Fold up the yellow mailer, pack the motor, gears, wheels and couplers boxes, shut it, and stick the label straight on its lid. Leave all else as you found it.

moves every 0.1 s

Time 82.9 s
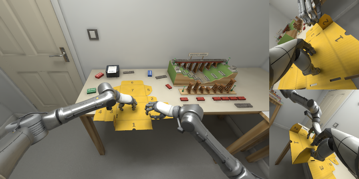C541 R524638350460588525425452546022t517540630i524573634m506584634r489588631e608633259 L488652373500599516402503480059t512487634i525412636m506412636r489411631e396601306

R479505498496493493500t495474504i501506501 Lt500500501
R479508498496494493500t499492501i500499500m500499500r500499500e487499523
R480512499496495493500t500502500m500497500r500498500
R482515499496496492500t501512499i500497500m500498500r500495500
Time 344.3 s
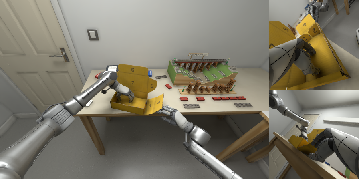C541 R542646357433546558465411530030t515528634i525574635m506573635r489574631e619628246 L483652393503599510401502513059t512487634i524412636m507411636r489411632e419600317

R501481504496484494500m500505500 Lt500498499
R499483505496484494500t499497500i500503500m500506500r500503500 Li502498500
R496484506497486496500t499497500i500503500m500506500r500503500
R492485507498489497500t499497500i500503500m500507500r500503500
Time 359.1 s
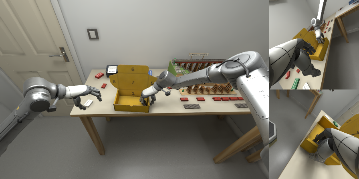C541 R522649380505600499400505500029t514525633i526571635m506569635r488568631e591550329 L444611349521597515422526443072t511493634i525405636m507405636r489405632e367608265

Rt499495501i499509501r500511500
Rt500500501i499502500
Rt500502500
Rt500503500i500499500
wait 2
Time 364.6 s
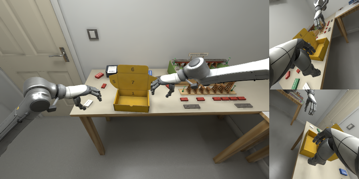C541 R537612368484599504404483523067t512510634i525592635m506593636r489592631e624530306 L444611349521597515422526443072t511493634i525405636m507405636r489405632e367608265

hold
hold
R497498499501500501500
R491496501502501503500
R483493504504501506500
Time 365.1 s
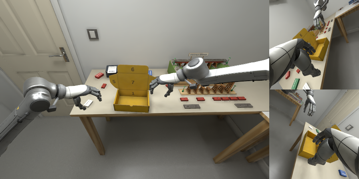C541 R534611369480598507405479524067t512510634i525592635m506593636r489592631e624531306 L444611349521597515422526443072t511493634i525405636m507405636r489405632e367608265

R475490507506501509500e499517505
R470487510508503511500e498521506
R467484511509505512500e499524505
R467480512509507513500e500530504
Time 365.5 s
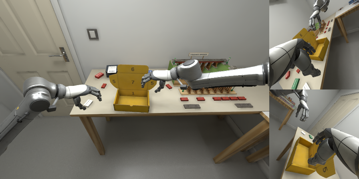C541 R520604374466592519411462525067t512510634i524592635m506593636r489592631e624538308 L444611349521597515422526443072t511493634i525405636m507405636r489405632e367607265

R470478513509509514500e502539503
R477478515509512513500e503543501
R486481515507514511500e503545497
R495486512504515508500e502550494
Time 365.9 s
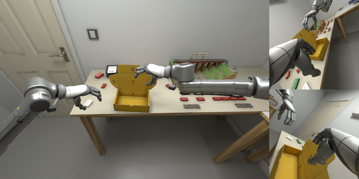C541 R511597381456583533423446533067t512510634i524592635m506593636r489592631e624554308 L444611349521597515422526443072t511493634i525405636m507405636r489405632e367608265

R505489509501515506500e504550489
R515497503498514502500e503553485
R522503497496513499500e504551481
R527509490493510497500e503549478
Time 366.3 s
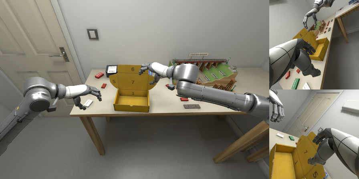C541 R518595383461584539434445552067t512510634i524592635m506593636r489592631e626575302 L444611349521597515422526443072t511493634i525405636m507405636r489405632e367608265

R531514483492506495500e503547475
R533517476491503494500e503543472
R534517470491500493500e503537471
R533516467491497492500e502533471
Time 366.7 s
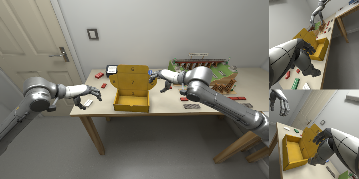C541 R533603372470591529432459560067t512510634i524592635m506593636r489592631e628593289 L444611349521597515422526443072t511493634i525405636m507405636r489405632e367608265

R531516465492495493500e501529472
R528514466494494494500e502524473
R525511468495493494500e501519477
R521508472495494495500e500514482
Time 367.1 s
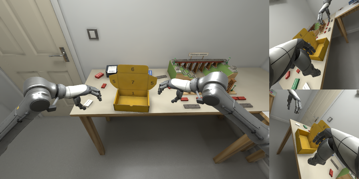C541 R545609357476595518423470557067t512510634i524592635m506593636r489592631e629605276 L444611349521597515422526443072t511493634i525405636m507405636r489405632e367608265

R516506477496495496500e500510486
R511504484498496497500e500507491
R507502491499498498500e500503496
R502501496499499499500e499500500
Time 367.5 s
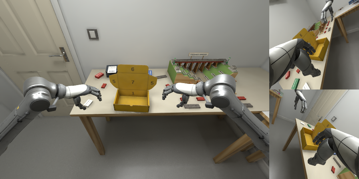C541 R549611352478596515420474554067t512510634i524592635m506593636r489592631e629608271 L444611349521597515422526443072t511493634i525405636m507405636r489405632e367608266

Re499499502
R500499499
hold
R502499504500499499500 L499499502500497500500
R510502524498494496500 L494501516497484500500
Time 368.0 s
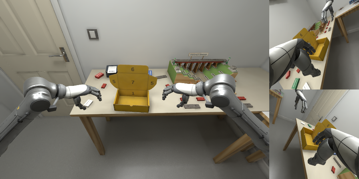C541 R549611352478597514420474553067t512510634i524592635m506593636r489592631e629608272 L444611350521597515422526442072t511493634i525405636m507405636r489405632e367608265

R517504544497490493500 L490502529495472500500
R520505553497488492500e488476546 L488503536495467500500
R520504553497487492500e482477547 L488503536495465501500
R520503551497488492500 L488502535495465501500
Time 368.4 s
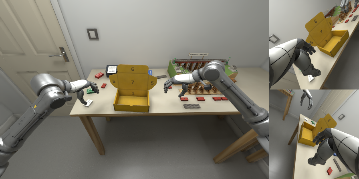C541 R557613371487599507410485541067t512510634i524592635m506593636r489592631e625597290 L439612362514598515452520415072t511493634i525405636m507405636r489405632e375612274

R521503550498488492500 L488501534495465501500
R520504551498488492500 L487501534495465501500
R518503546498489492500 L487502536495465501500
R510501526499494494500 L487502536495466501500
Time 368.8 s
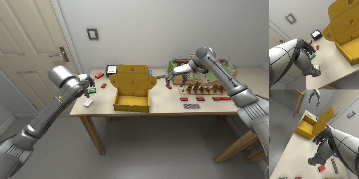C541 R567615395498600500402498521067t512510634i524592635m506593636r489592631e612584310 L432614380506599511508510401072t511493634i525405636m507405636r489405632e388613288

R503500507 L488502535495466501500
R501499498 L489501534495465501500
L488501535495465501500
L487502536495466502500
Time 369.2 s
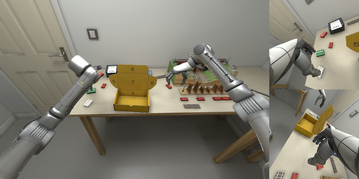C541 R568615397500600500402500520067t512510634i524592635m506593636r489592631e610582312 L427615394502600505551503414072t511493634i525405636m507405636r489405632e403608304

L488502533496469502500
L493500519498481501500
hold
hold
